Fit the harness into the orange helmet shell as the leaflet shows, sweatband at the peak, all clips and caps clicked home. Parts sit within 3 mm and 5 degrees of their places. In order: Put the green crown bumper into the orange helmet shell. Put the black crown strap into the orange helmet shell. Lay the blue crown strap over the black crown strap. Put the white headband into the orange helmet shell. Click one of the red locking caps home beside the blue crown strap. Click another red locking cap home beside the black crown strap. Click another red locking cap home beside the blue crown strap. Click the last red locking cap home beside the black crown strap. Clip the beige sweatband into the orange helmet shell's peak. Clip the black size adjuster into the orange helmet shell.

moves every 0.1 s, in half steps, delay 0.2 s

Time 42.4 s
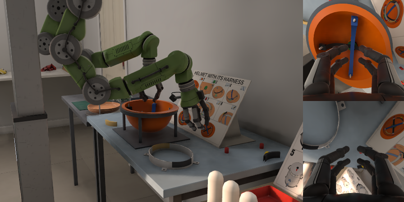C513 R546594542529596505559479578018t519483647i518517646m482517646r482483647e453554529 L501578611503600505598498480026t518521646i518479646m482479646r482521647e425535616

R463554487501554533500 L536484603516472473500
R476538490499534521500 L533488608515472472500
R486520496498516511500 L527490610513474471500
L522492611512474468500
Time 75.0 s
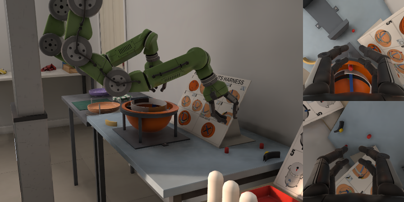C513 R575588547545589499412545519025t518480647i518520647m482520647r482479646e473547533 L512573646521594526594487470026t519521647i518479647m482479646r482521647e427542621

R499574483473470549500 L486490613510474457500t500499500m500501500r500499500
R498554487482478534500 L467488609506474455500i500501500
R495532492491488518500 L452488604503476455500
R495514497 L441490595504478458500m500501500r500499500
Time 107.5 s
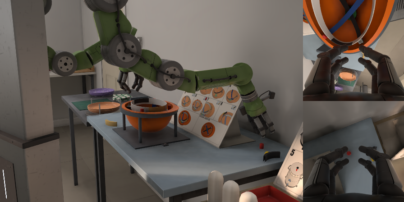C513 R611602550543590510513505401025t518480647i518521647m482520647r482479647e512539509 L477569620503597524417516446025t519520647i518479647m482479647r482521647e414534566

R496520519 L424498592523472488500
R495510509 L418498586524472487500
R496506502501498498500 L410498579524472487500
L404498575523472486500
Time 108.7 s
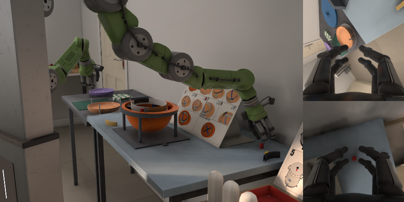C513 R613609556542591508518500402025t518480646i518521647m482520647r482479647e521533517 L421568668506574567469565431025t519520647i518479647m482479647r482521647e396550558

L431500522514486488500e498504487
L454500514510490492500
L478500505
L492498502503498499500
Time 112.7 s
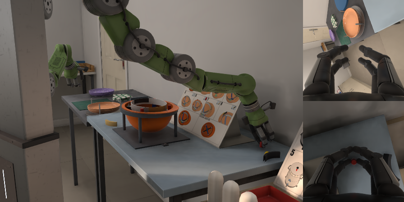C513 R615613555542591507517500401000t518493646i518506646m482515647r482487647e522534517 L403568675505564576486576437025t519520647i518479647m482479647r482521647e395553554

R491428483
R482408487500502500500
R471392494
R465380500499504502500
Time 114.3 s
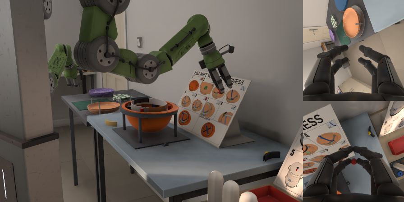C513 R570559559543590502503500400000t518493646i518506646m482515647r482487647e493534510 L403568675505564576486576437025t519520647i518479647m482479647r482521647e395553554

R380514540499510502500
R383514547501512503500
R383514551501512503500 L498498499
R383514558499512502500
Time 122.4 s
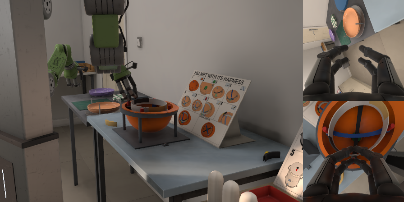C513 R479578614541591488472500404000t518495647i518508648m482507647r482493647e462530545 L403569675505564576486576437025t519520647i518479647m482479647r482521647e395553554

R501516494
R500520493i500494497
R500524493t500504498
R501500498m500496499r500504499
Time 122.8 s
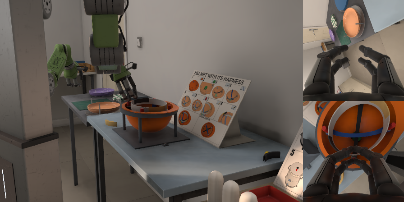C513 R479579614540591489472501404000t518495647i518507647m482506646r482494646e462531545 L403568675505564576486576437025t519520647i518479647m482479647r482521647e395553554

Rt500503498i500495498r500504499
hold
R499500497
hold
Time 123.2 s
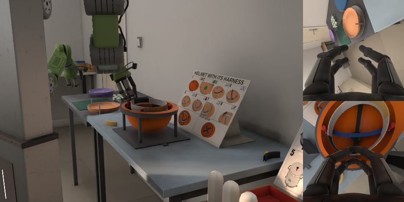C513 R479579614540591488472500404000t518495647i518507647m482507646r482494646e462530546 L403569675505564576486576437025t519520647i518479647m482479647r482521647e395553554

hold
R501494494t500502499i500496498m500496499r500503499 L504502493498506508500i500501500m500501500r500499500
R504484493501500498500t500496499i500502499m500502499r500498499 L511506490497514517500
R515472486507504497500t500488500i500510500m500510500r500489500 L518512485493528531500
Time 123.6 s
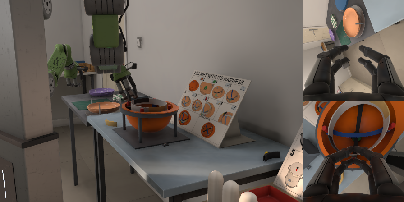C513 R478579615541591488472500404000t518495647i518507647m482506646r482494646e462530546 L403568675505564576486576437025t519520647i518479647m482479647r482521647e395553554

R531464476512510496500t500484500i500514500m500515500r500485500 L527518479489540542500
R553464462519516492500m500513501r500487501 L533524473486552555500
R575466449524520491500t500494500 L538528472485562561500
R591476438530524490500 L539528470483568560500
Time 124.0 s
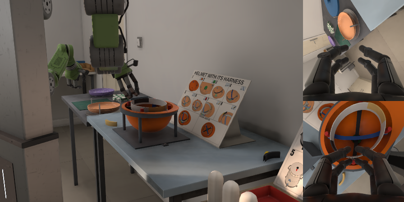C513 R481574612542590491469505405014t518485646i518514646m482514646r482486646e464531542 L406571673505569572460568438024t519520647i518480647m482480647r482520647e395553554

R600484431534528490500m500501500r500499500 L538528472482570557500
R603494429537528489500 L538530472482570557500
R606498428537528489500t500501500i500499500m500499500r500501500 L540528473484572553500
R609500428537528492500 L540528473482576550500
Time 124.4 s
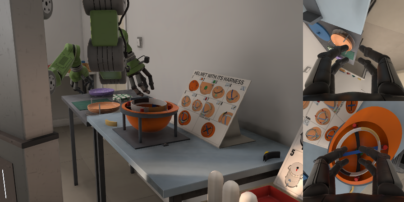C513 R499569602546589503456526414027t518478646i518521646m482521647r482479647e469539527 L414578667505579561414535462024t519520647i518480647m482480647r482520647e395551556

R607500427539528493500 L538530472481578547500
R607500427539528493500 L538530472480580544500
R606500428541526494500 L538530472482580541500
R606498428542526497500 L537530473482582538500
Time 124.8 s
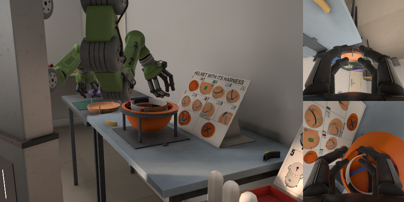C513 R521569588552584517442549434025t518479646i518520646m482520647r482480647e473549509 L422584661503587549401498511024t519520647i518480647m482480647r482520647e396549559

R604498427540524499500 L537530473481582535500e513482522
R606498428540524499500 L537530473481584531500e514478523
R605500430542524500500 L538530472481586528500
R595500436539520500500 L538530472480586525500
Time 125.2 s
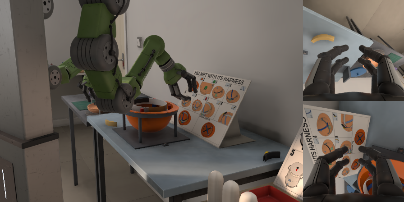C513 R543568574557576530434565462025t518479646i518520646m482520647r482480647e472555496 L430591655502594535426478564024t519520647i518480647m482480647r482520647e398546564

R582500444535516500500 L539528474479588523500
R560500459524512498500 L537530473480588518500
R540500473516510500500 L537532473480588514500
R518498485 L535532472480586509500
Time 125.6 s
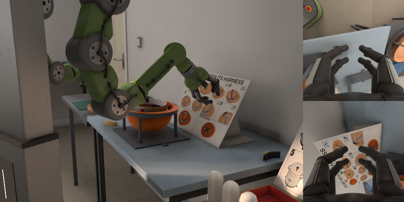C513 R563568561562567541430570491025t518479646i518520646m482520647r482480647e470558491 L438598650501598520481480596024t519520647i518480647m482480647r482520647e402543569

L532532477481580508500
R498500499 L526532480485566505500
L518530485489548503500
L511524490494528499500
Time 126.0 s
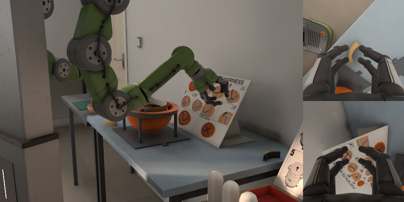C513 R568568558563564543429570499025t518479646i518520646m482520647r482480647e470558491 L445605644500600506541495591024t519520647i518480647m482480647r482520647e406541574

L506516494497512498500
hold
hold
hold
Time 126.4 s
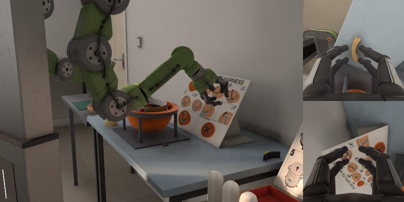C513 R568568558563564543429571499025t518479646i518520646m482520647r482480647e470558491 L448610642500600500561500579024t519520647i518480647m482480647r482520647e408541576

hold
L498500499
hold
hold
hold
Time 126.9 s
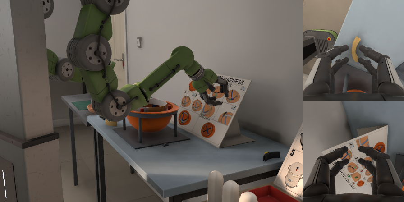C513 R568568558563564543429571499025t518479646i518520646m482520647r482480647e470558491 L448610642500600500561500579024t519520647i518480647m482480647r482520647e408541576

hold
hold
R496500500
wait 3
L500504500500502500500
L502510501502504501500
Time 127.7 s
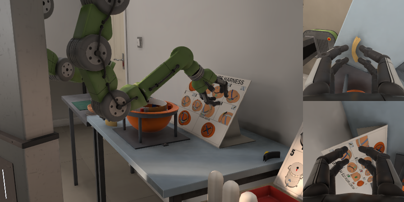C513 R568568558563564543429571499025t518479646i518520646m482520647r482480647e470558490 L448610642500600500561500579024t519520647i518480647m482480647r482520647e408541576

L503520502502504501500
L502528501500504500500
L502526501
L498520499
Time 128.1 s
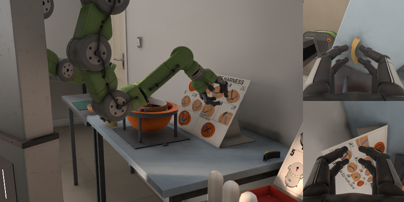C513 R568568558563564543429571499025t518479646i518520646m482520647r482480647e470558490 L449613642500600500563500578024t519520647i518480647m482480647r482520647e408541577

hold
hold
L499498497
hold
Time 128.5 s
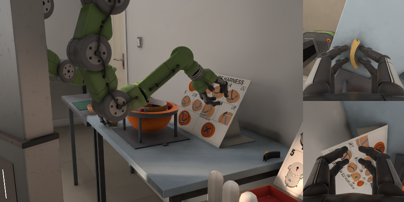C513 R568568558563564543429571499025t518479646i518520646m482520647r482480647e470558490 L449617643500600500564500577024t519520647i518480647m482480647r482520647e409543578

Lt500497500i500503500m500503500r500497500
Lt500495500i500506500m500505500r500495500
Lt500495500m500505500r500495500
Lt500495500i500506500m500505500r500494500
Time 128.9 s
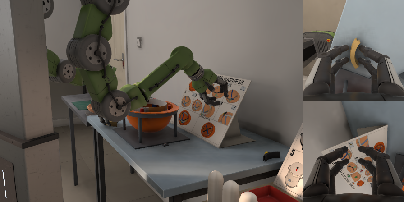C513 R568568558563564543429571499025t518479646i518520646m482520647r482480647e470558490 L449617642500600500564500577022t519519647i518481647m482481647r482519647e409543577

Lt500495500i500506500m500505500r500494500
Lt500495500i500506500m500505500r500494500
Lt499500500i500501500m500503500r500499500
Lt500490495i500516492m500515493r500485493
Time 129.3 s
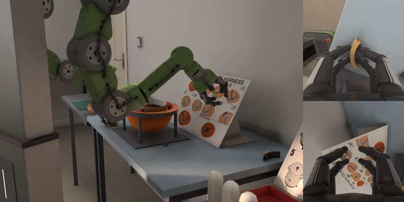C513 R568568558563564543429571499025t518479646i518520646m482520647r482480647e470558490 L449617643500600500564500577010t519513647i518487648m482486647r482513647e409543577

Lt500480489i500530482m500529483r500471483
Lt500472484i500539474m500538475r500461474
Li500537476r500463476
L498490499t501474485m500536477
L498480499
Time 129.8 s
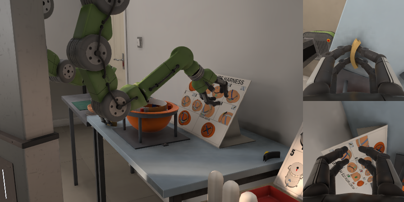C513 R568568558563564543429571499025t518479646i518520646m482520647r482480647e470558490 L449617642500600500564500577006t518512646i518490646m482489646r482511646e409543577

L502462497500496500500
L505442491500492500500
L513418487500486500500
L517400480500478500500
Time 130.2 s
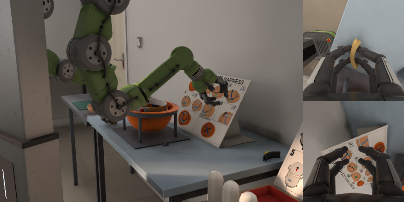C513 R568568558563564543429571499025t518479646i518520646m482520647r482480647e470558490 L449613642500600500563500578006t518511646i518490646m482489646r482511646e408542577

L524388475500470500500
Re502502501 L530384466499464502500e509454496
L538390460497462501500
L545402452497462501500
